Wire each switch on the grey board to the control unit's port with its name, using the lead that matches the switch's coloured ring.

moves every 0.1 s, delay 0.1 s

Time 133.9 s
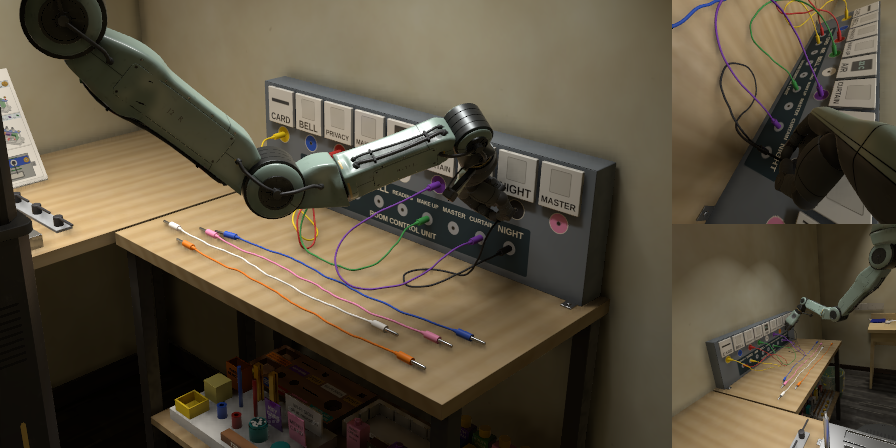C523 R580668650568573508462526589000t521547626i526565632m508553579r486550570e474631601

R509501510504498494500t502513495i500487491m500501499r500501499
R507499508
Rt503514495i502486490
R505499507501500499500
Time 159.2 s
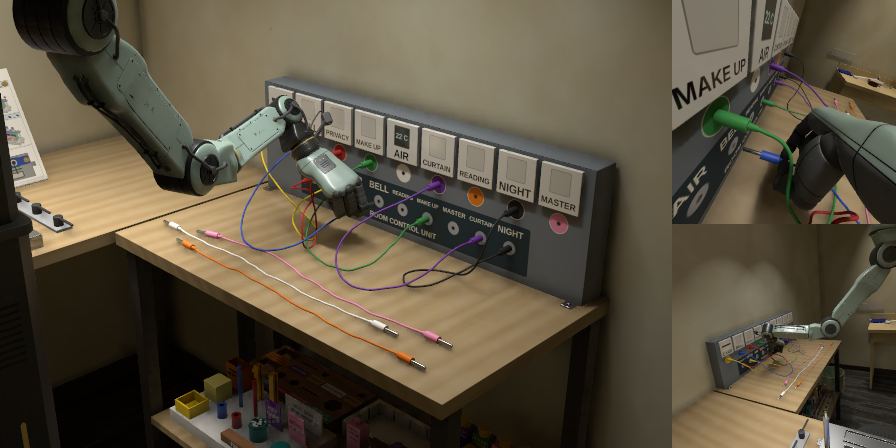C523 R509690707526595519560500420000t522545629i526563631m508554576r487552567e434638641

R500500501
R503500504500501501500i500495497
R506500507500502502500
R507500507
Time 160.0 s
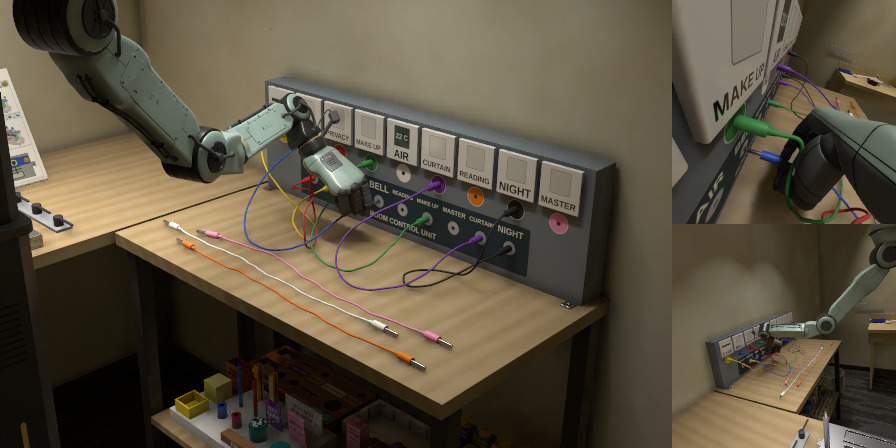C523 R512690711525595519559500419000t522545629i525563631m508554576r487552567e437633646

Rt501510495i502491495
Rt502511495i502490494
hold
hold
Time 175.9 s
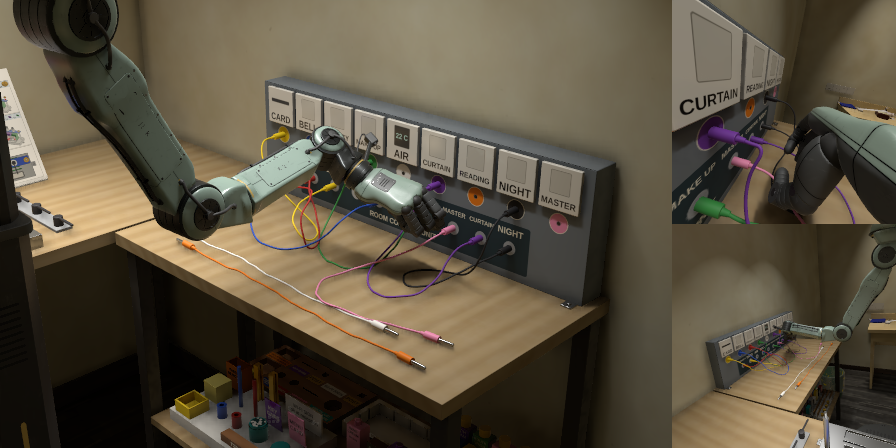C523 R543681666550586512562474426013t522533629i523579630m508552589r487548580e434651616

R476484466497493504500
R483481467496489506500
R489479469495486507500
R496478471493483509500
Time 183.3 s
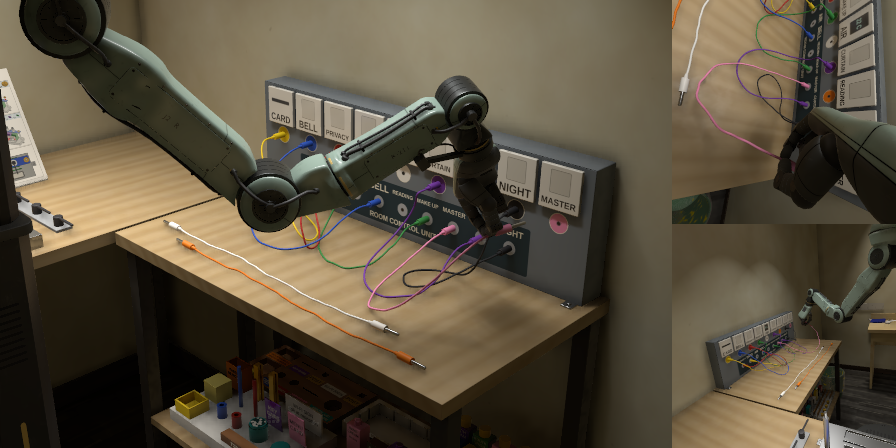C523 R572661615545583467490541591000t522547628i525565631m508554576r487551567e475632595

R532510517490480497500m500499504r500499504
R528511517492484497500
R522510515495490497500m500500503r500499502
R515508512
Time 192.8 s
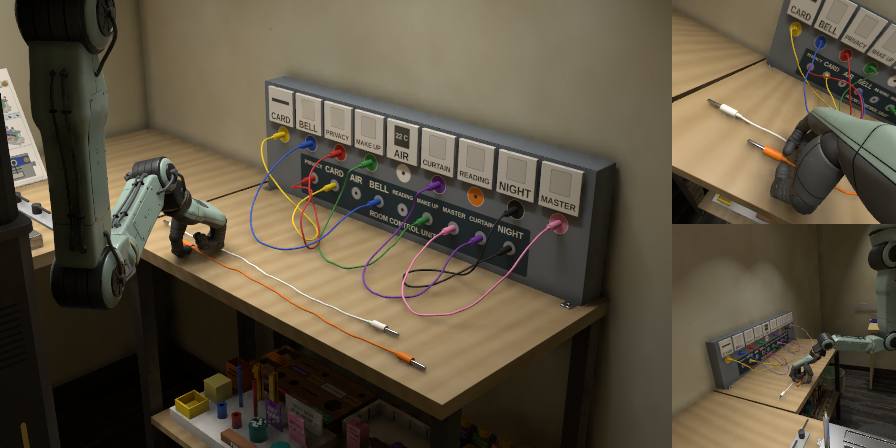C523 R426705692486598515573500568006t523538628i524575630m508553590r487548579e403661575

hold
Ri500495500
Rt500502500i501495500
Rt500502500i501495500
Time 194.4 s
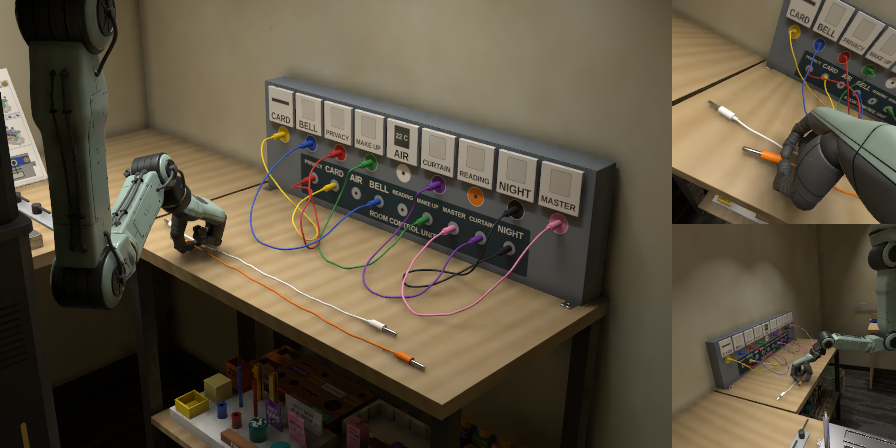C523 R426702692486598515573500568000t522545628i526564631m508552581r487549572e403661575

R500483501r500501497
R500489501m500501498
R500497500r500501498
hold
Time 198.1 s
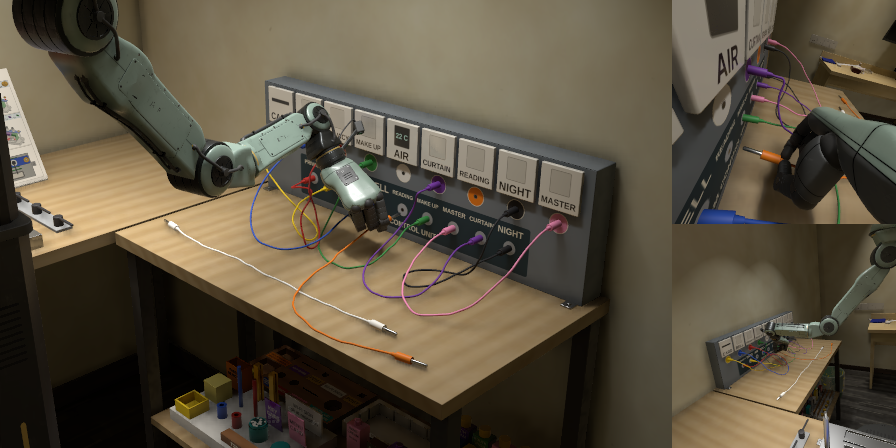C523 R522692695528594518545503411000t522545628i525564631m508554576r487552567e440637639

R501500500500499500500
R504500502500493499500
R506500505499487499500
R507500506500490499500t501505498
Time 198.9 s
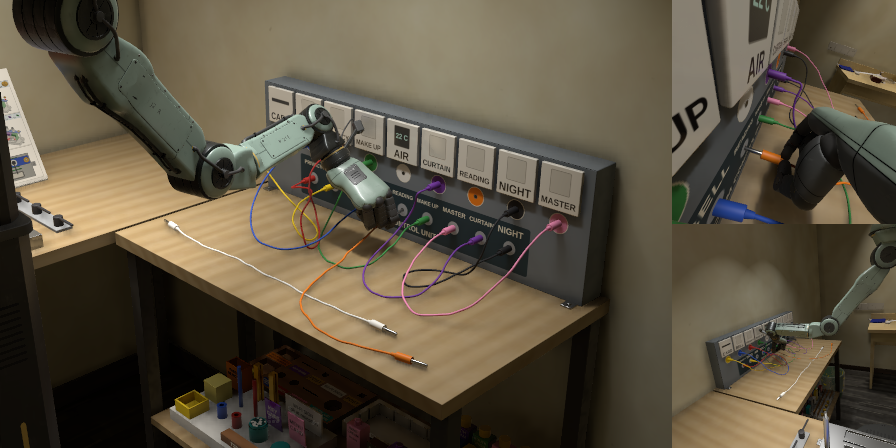C523 R526693699527594521558502418000t522545628i525564631m508554576r487552567e441637638

hold
R500499500
hold
R500499500t501506498i501494497
R501495501500499499500t501507497i501492496
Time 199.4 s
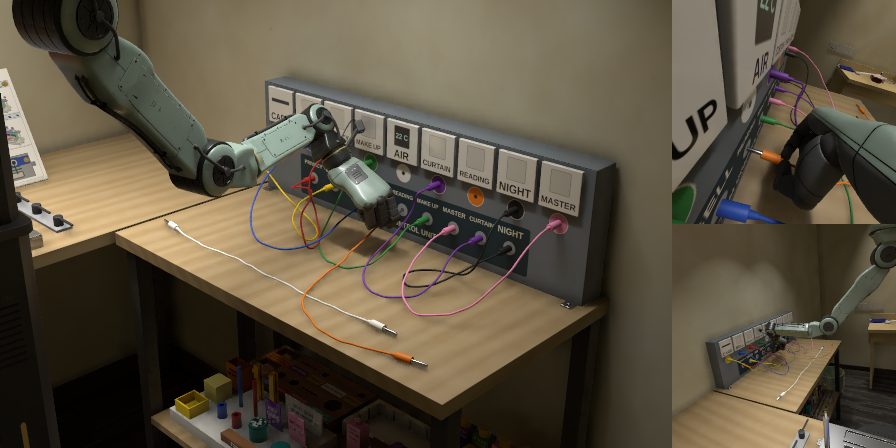C523 R526692699527594521557502418000t522545628i525564631m508554576r487552567e441637638

R502492502501497498500t501508497
R504494503501496498500i502492495
R505498504501496498500
R506500506501495498500t502509496i502491495
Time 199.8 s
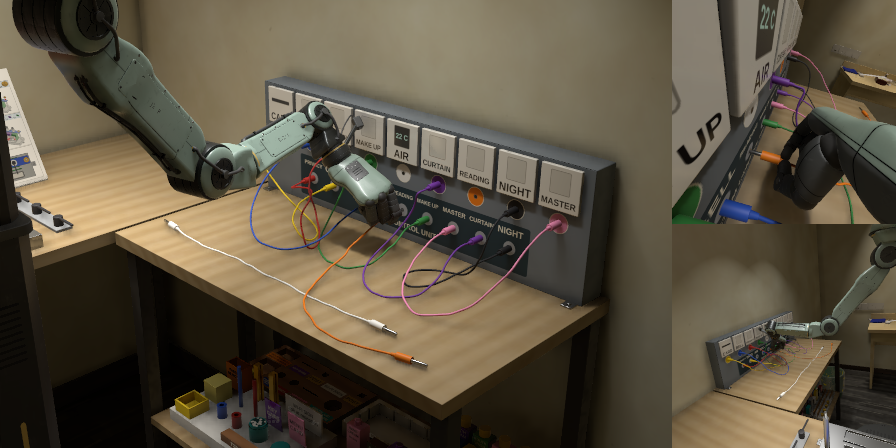C523 R527690699528593523560501420000t521545629i525564632m508554576r487552567e441638637

R507500507501495498500t502510495i502489494
R506499507501497498500t502512494i502487492
R507498508502497498500t502513493i502486491
R508499509t503514493i502484489
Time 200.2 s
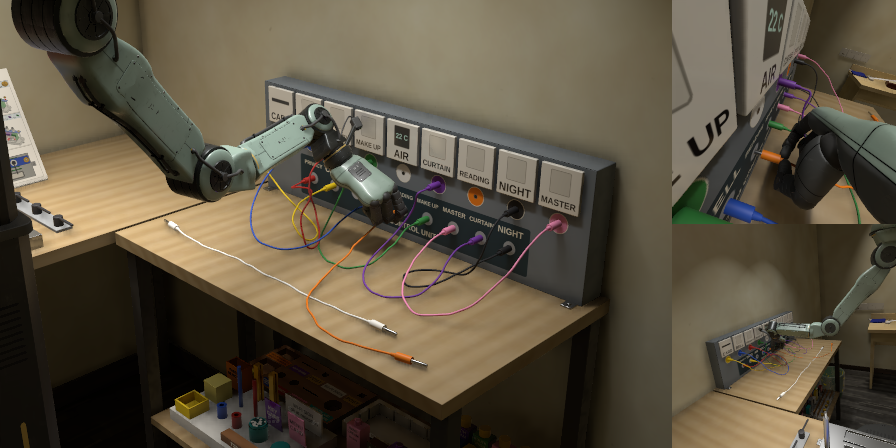C523 R528690701529593525565501424000t521546628i526565633m508554576r487552567e441638637

R509499510501497499500t504516492i503483488
R510499512501497498500
R512499513501497498500
hold
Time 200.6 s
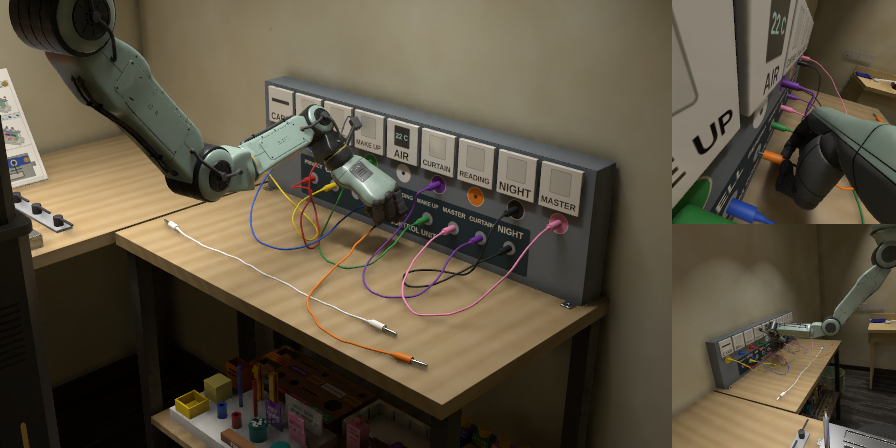C523 R529690702529592526567500426000t519547627i525565632m508554576r487552567e441639636

hold
R505499506
R499499501
R499499500
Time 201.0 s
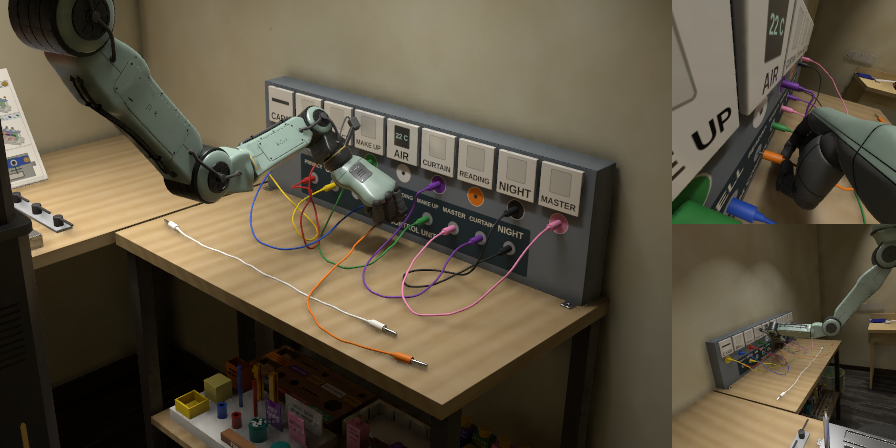C523 R529690701530591527568500426000t520547628i525565632m508554576r487552567e439640635

R500499501
R502499503
R505499506
R507499508
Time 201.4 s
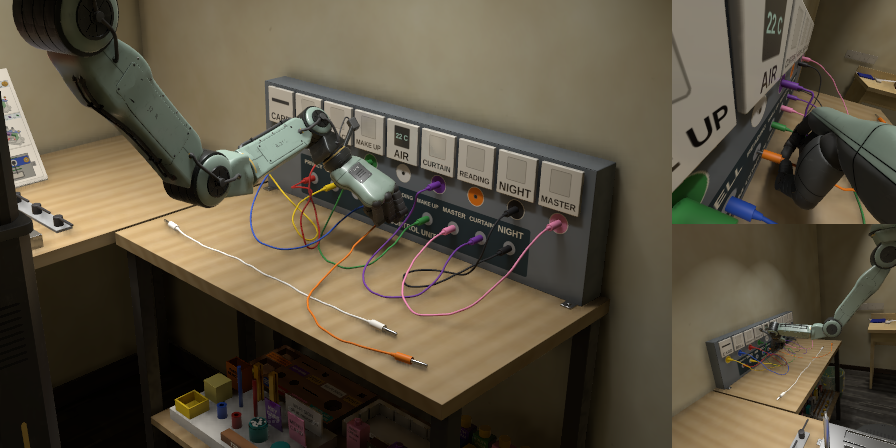C523 R529690701530592527568500427000t520547628i525565632m508554576r487552567e439640635

R509499509
R510499511
R511499513
R511500512
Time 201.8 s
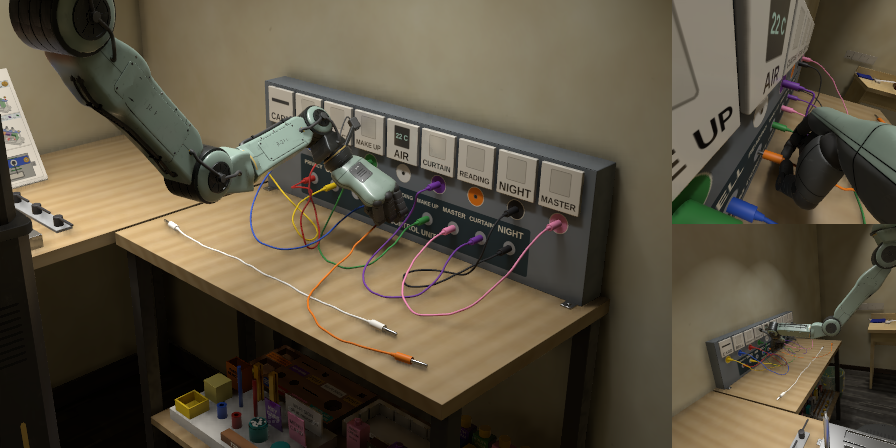C523 R529690702530592527568500426000t520547628i525565632m508554576r487552567e440639636

hold
hold
hold
R502499502t504513493i503485490m500500501r500499501
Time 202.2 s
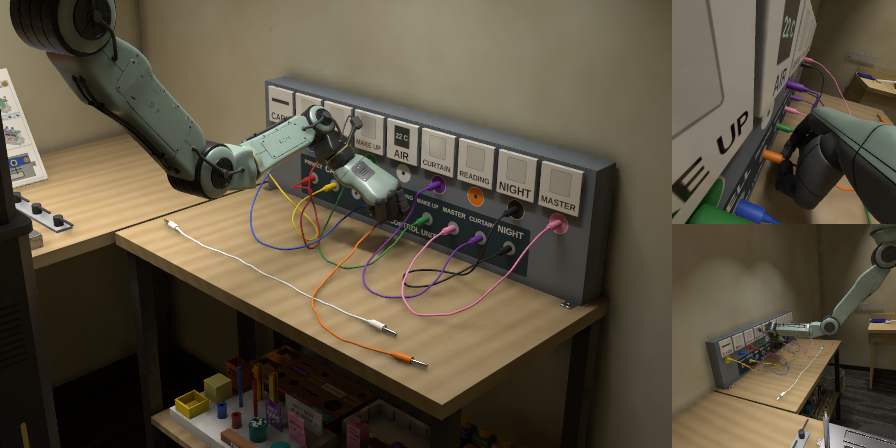C523 R530690703530592527568500426000t520547627i525565632m508554576r487552567e441638637

R498499498t503503498i501496495m500499506r500498505
R494496494t502492501i499508498m500499510r500497510
R490492490t501488502i498512498m500501509r500499508
R484486485t500488501i498513500m500500503r500499507
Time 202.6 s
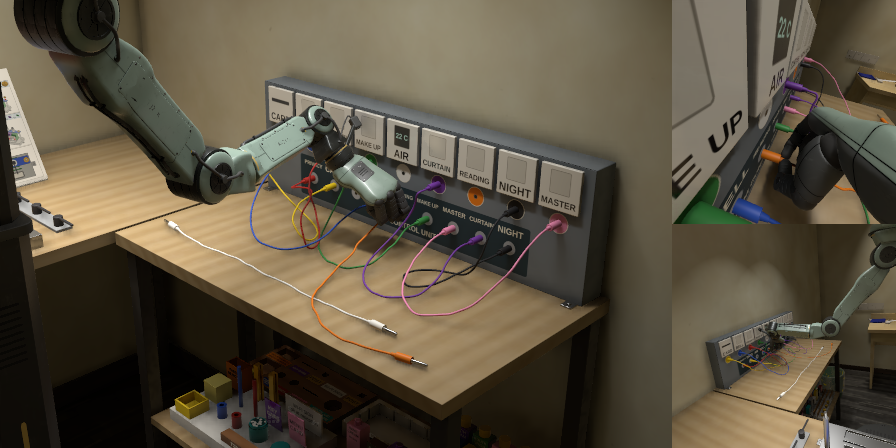C523 R529689702530591527568500427000t522543628i525569630m508553584r487549575e439641634

R480482480t500494500i499506500m500500503
R474484474i500502501
R468488468m500499504
R469485463499497501500
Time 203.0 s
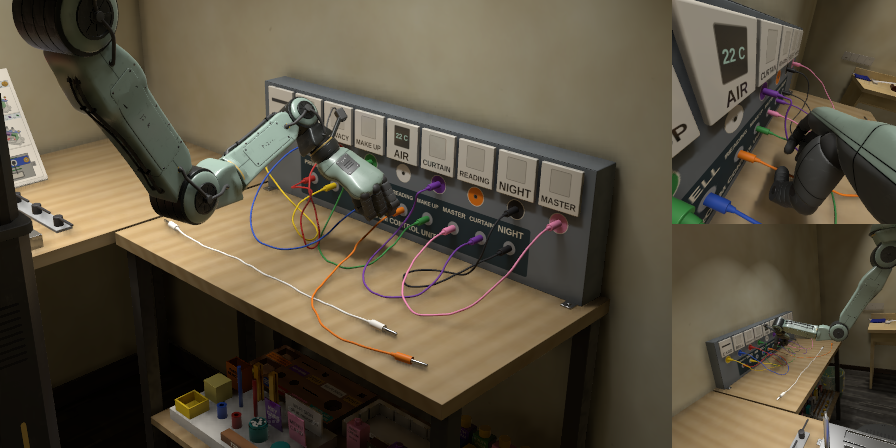C523 R521683694530591528568500427013t522534629i523579630m508553587r487549580e433647627

R475480461498494502500
R484475460496490504500
R496471460493484506500
R505470459491480506500
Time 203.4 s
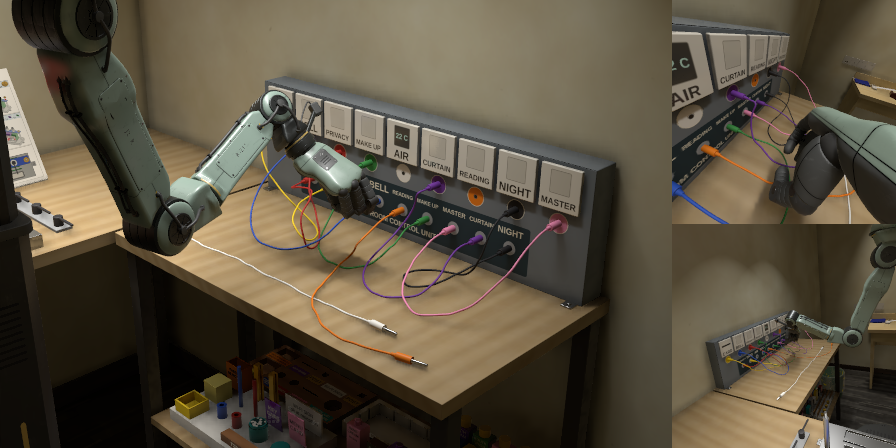C523 R509672675523593527577500436012t522534629i523579631m508552590r487549580e424655610

R508475458490479506500
R509481458490478505500
R510488456489477504500
R511493454488475504500
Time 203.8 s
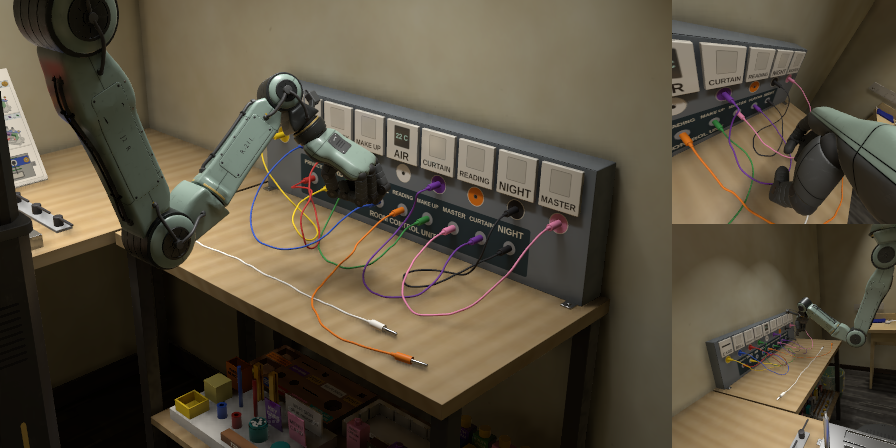C523 R511663658508598520592500461012t522534629i523579631m508552590r487549580e426656605

R511497453487474503500
R510499452486474501500
R509500452486474499500
R509500452487474498500
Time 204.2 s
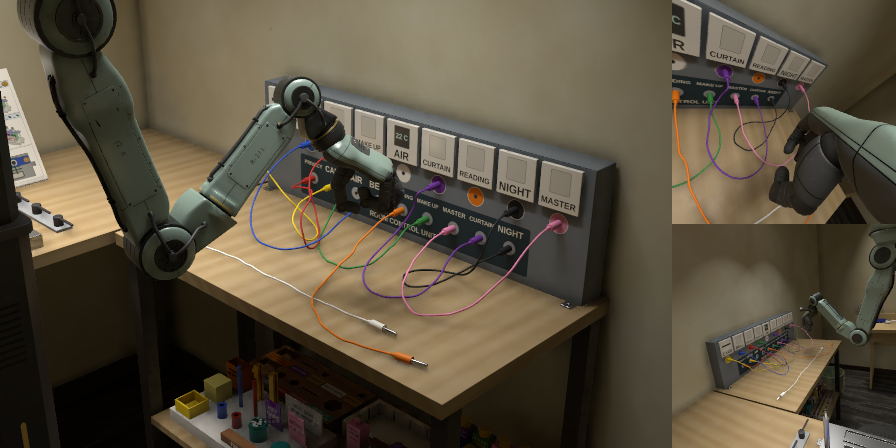C523 R516661634500600500600500504012t522534629i523579631m508552590r487549580e427658595

R509501452487474497500
R508503452487474496500
R508508453488475495500
R507516455489476494500
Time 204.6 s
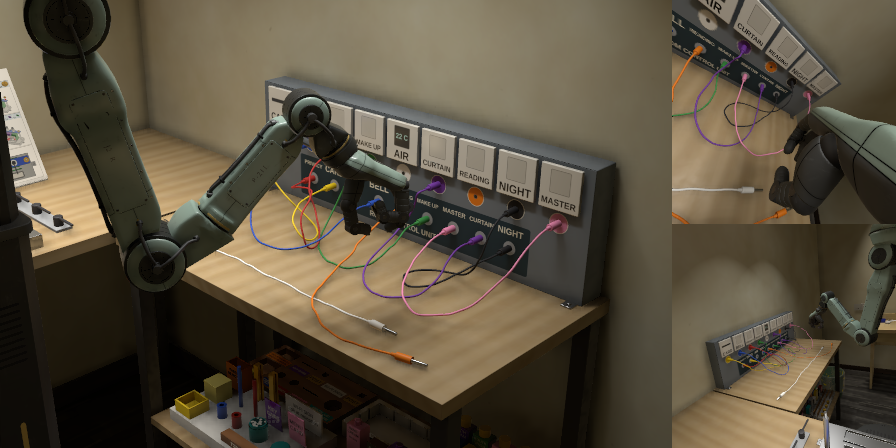C523 R520662612509598482590500543012t522534629i523579631m508552590r487549580e424659588

R507527458490478493500
R506537461491479493500
R505542465492481494500
R505542471494485494500
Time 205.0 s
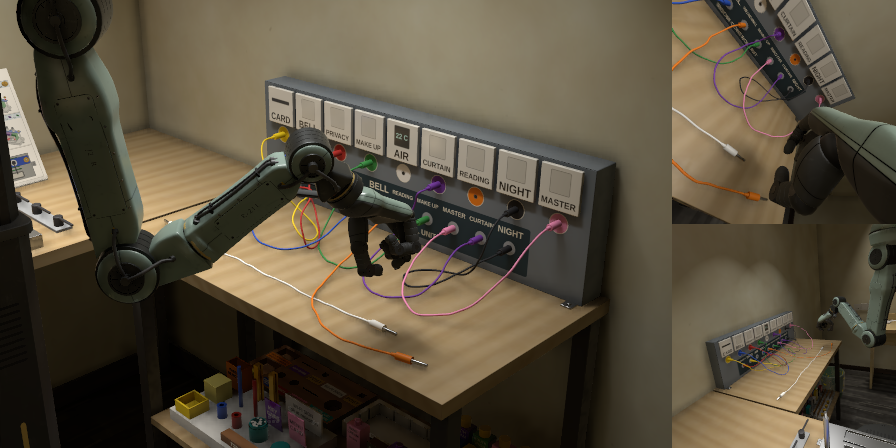C523 R524675593525593475571500570012t522534628i523579631m508552590r487549580e415661583

R504536479496489495500
R502526486497492497500
R501515492498495498500
R500506496
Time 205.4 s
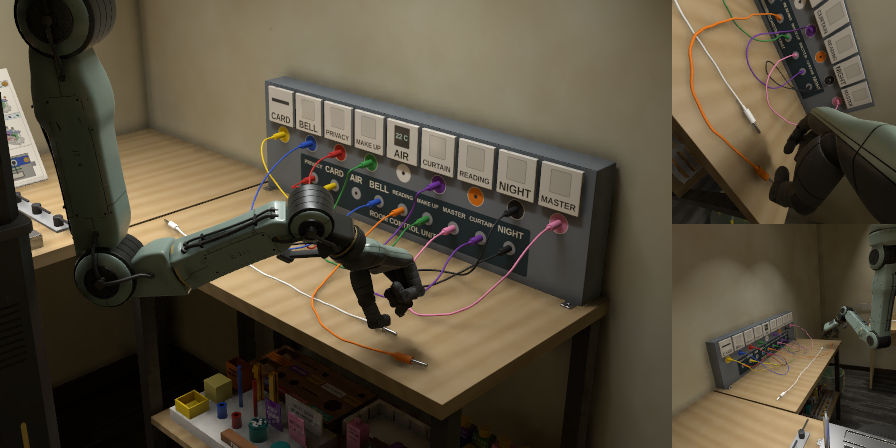C523 R526689585535590475559500581012t522534629i523579631m508552590r487549580e411661583

R500501499
hold
hold
R500506500t500502500i500497499
R499512500499499500500t500501500i500498499
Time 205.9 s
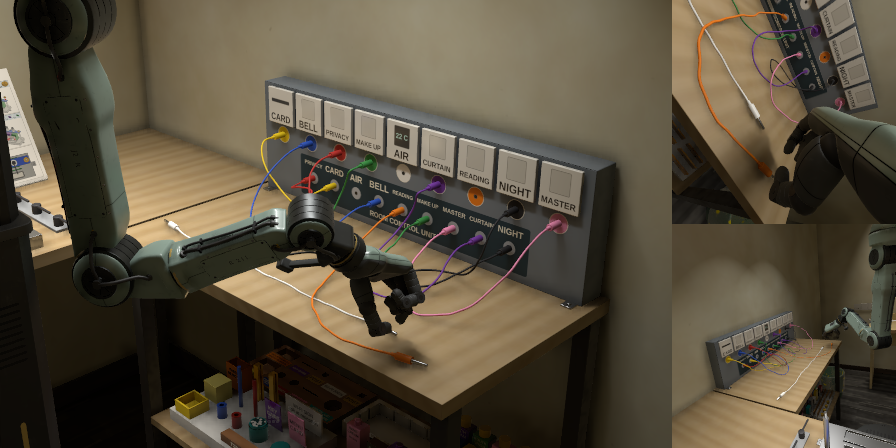C523 R526690584536590474559500581012t522534629i523579631m508552590r487549580e410661583

R499518500t501506498i501494497m500500497r500500498
R499520499500499500500t500502500i500498500m500501500r500499500
R499519499500499500500t500503499i500497499m500500499r500500499
R500516500500499499500t500507497i501493497m500500497r500501497
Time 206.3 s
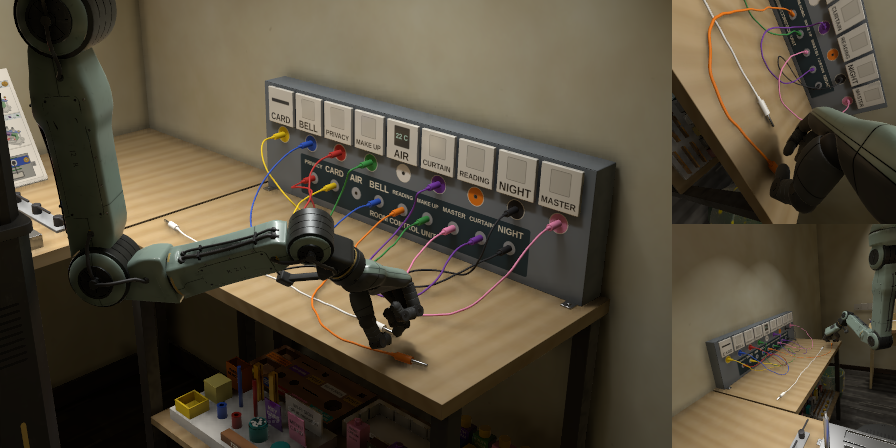C523 R526697584536590474558501582006t523538628i524574629m508552588r487548579e409661583

R500513500t500499501i500501501m500500501r500500501
R500510500
R499508500
R500505500
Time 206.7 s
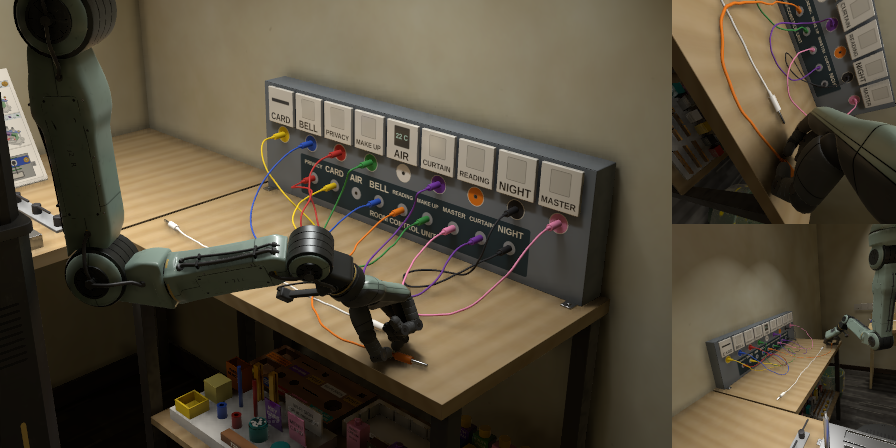C523 R526703584536590475557500582006t523538628i524574630m508552589r487548580e407661583

hold
hold
R499502501t500502500i500499501
R497502501t500505500i500496501
hold
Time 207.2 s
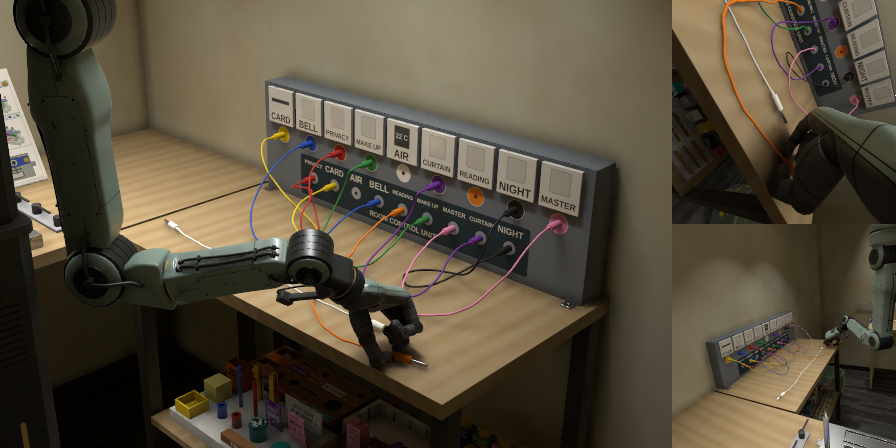C523 R526704584537589475557500582006t522538629i524574630m508552590r487548580e407661583

Ri501496500
Rt500503500i501496500
Ri501496501
Rt500503500i500496501
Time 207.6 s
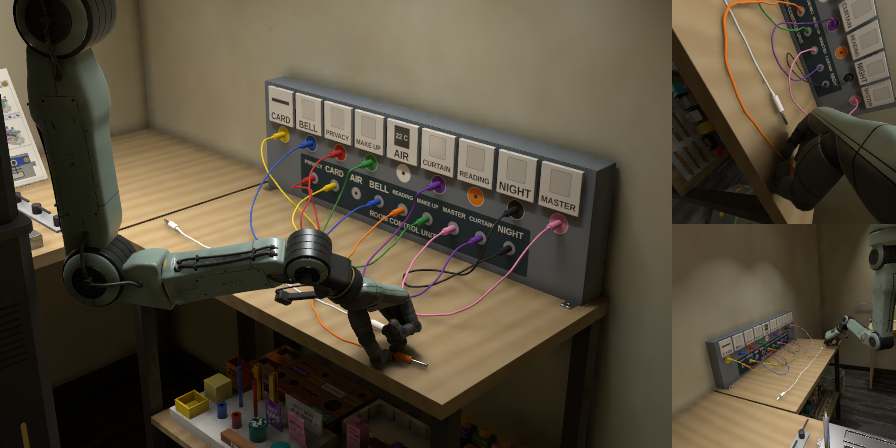C523 R525704585537590475557500582000t522543629i525569630m508552590r487548580e406661583

Rt500503500i500496501
Rt500504500i500496501
Rt500500499i500500501
R500500499t501504497i501496498m500500498r500500498
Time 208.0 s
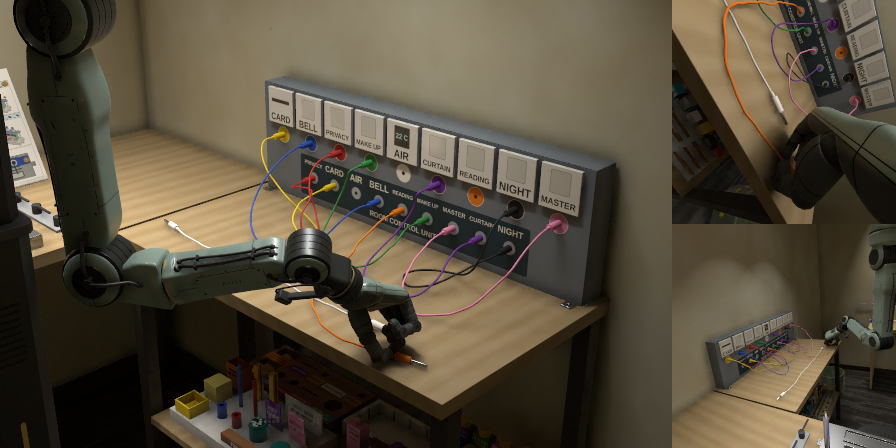C523 R525704585537590475557500582000t522545630i525566631m508552590r487548580e406661583

R500497499t501508495i502492496m500499496r500500496
R500492500t501511495i502490495
R500487500t501507497i501493496m500500496r500500496
R500484500t501504498i500495497m500500496r500500497
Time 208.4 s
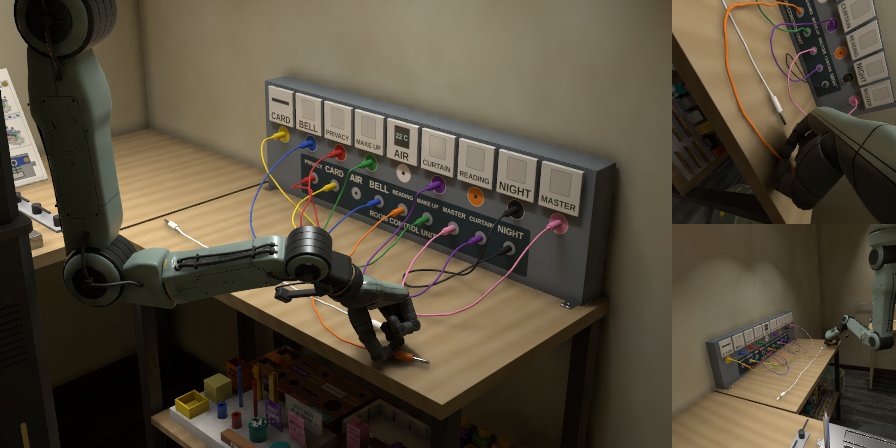C523 R525702584536590475557500582000t522546628i526566631m508552586r487548576e407661583

R500483500m500500496r500500497
R500490500t501504499m500500496r500501497
Rm500500496r500501497
R500500501
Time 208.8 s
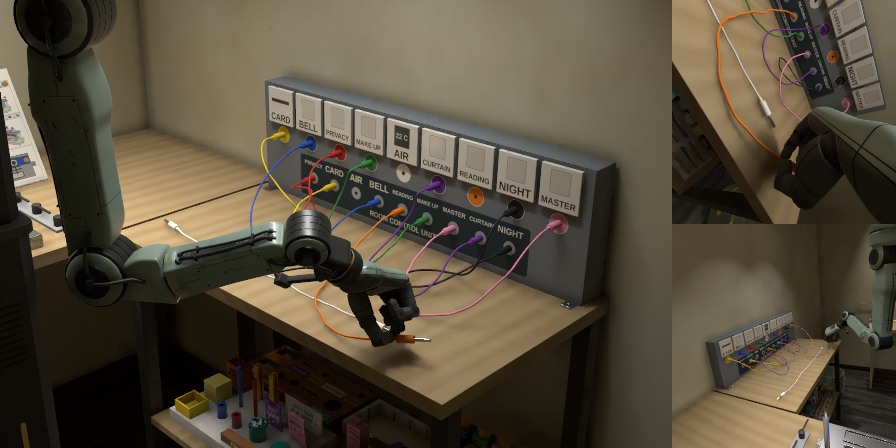C523 R525696584537590475557500582000t522547628i525565631m508552580r487549572e408661583

Rt501503499i500496498m500501498r500501498
hold
hold
hold
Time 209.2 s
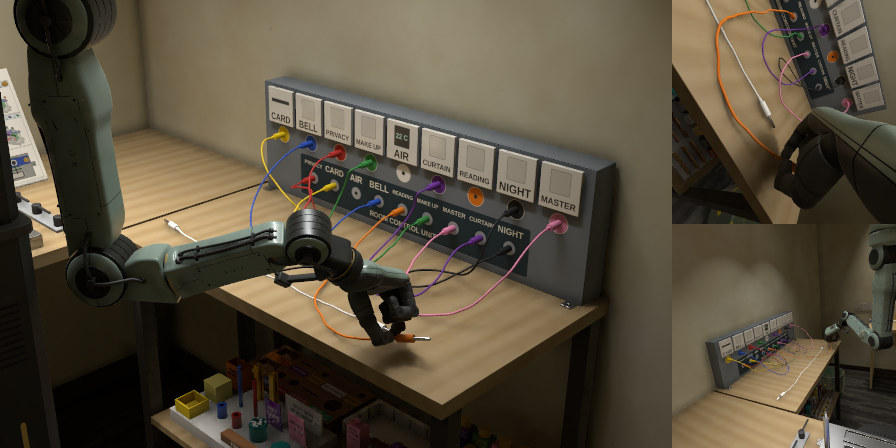C523 R525696585537590475557500582000t522547628i525565631m508553578r487550570e408661583

R502487506500498501500
R505473512500496501500m500500501r500500501
R508460518501494501500
R509452523501492502500
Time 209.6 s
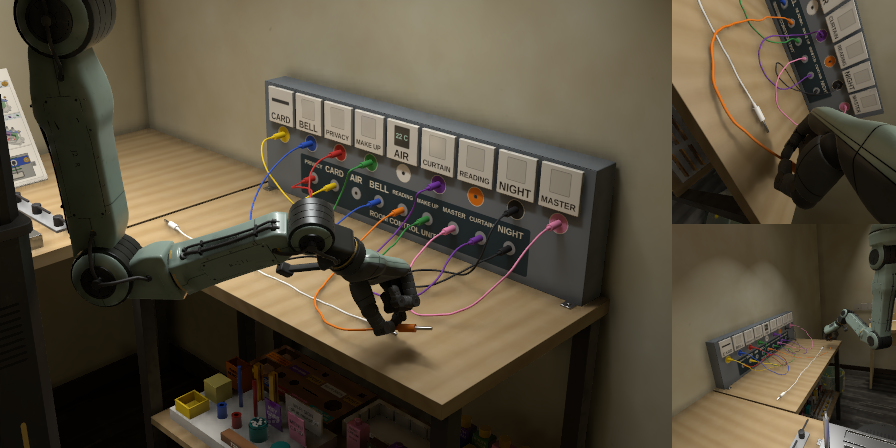C523 R526690587537590476554501584000t522547628i525565631m508553578r487550570e411661583

R511450528501490502500m500500501r500500501
R513453532501489502500m500500502
R516461539501487502500m500500502r500500502
R518471546502485503500m500500502
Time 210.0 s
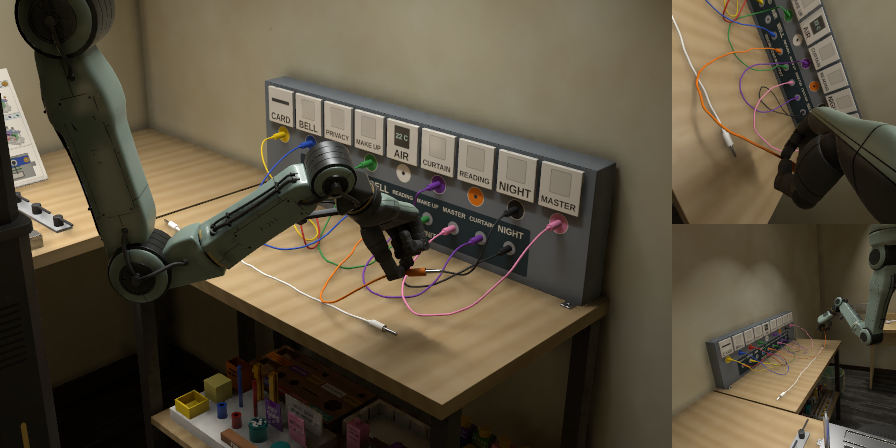C523 R531670599538591482542501591000t522547628i525565631m508553580r487550571e427659583

R519483551502483504500m500500502r500499502
R520493553502481504500m500500502
R521499554501481503500
R521501554501482503500r500500501
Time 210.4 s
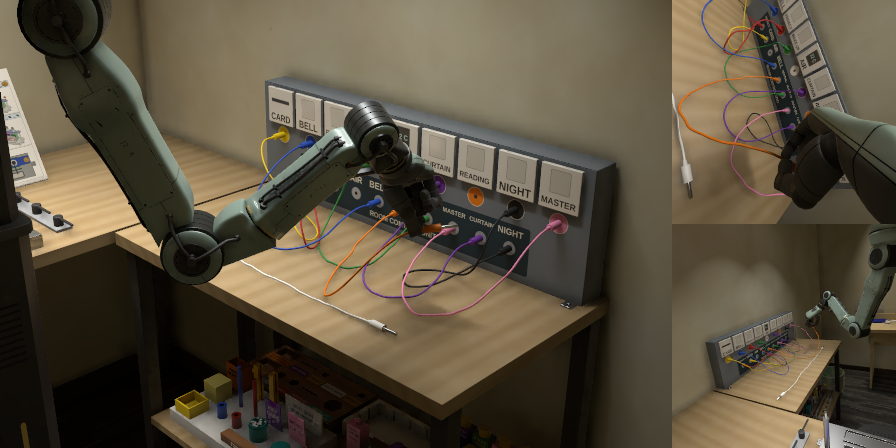C523 R540661625536593494514501599000t522547628i525565631m508553582r487549573e450650590

R521503555501482503500
R521506554501482503500
R521510550501484502500
R520511542501488502500
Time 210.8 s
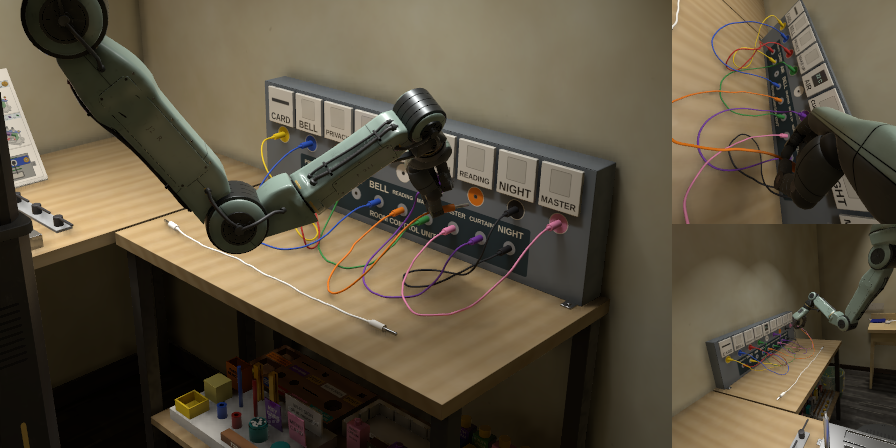C523 R548663646532595502490501600000t522547628i525565631m508553583r487549574e462642597

R517510530501493501500
R513508519501497500500
R508506509501499499500
R505503503
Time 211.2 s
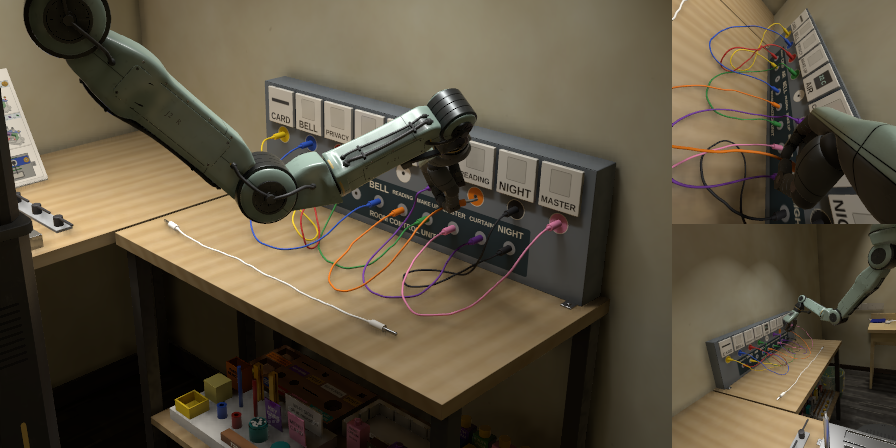C523 R556667661528596506478500597000t522547628i525565631m508553583r487549574e472633604

Rm500500501
Rm499500500r500500499
R500500500m500500498r500501498
hold
R500500500500498500500m500500498r500501498
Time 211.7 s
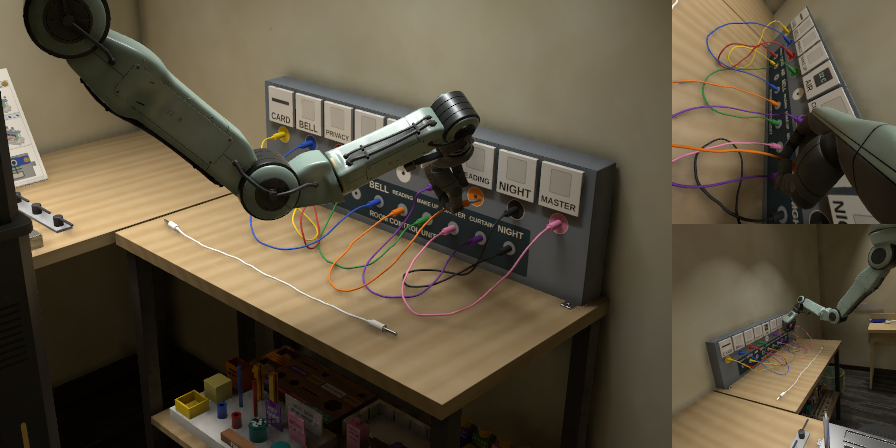C523 R557668661529595507478500597000t522547628i525565631m508553582r487550573e472633604

R501500501500491502500m500500498
R502500502499483504500
R503500502498479504500
R503500503498480504500
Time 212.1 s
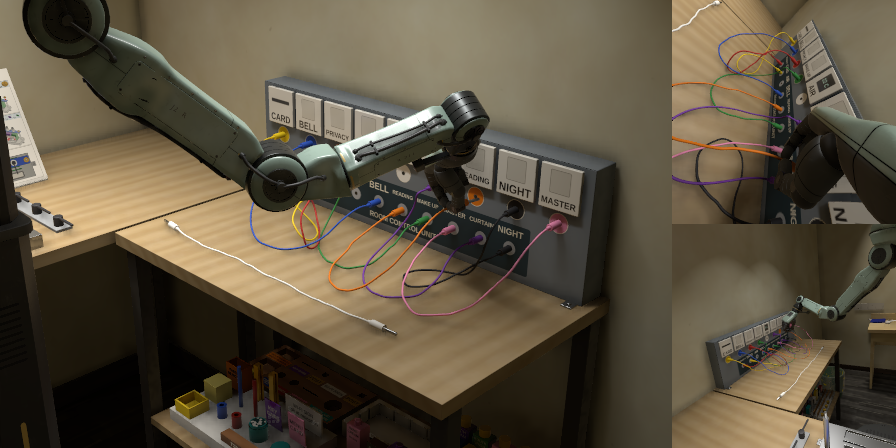C523 R557668662526596510465500594000t522547628i525565631m508553580r487551571e477628605

R504500504498484503500m500500501r500499501
R504499506499489502500m500500502
R504499506m500500503r500499502
R505499506500499500500
